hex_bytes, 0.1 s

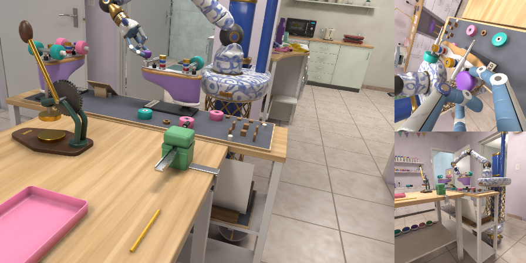R -188 218 1335, 71 65 -28, -61 76 24, 41, tips 0 28 102, 27 13 148, -25 13 148. Base. Camera 1246, 4 39 92, 100 -10 0

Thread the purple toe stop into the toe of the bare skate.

80081380F800800800D0F800800800800800800800800800800800800
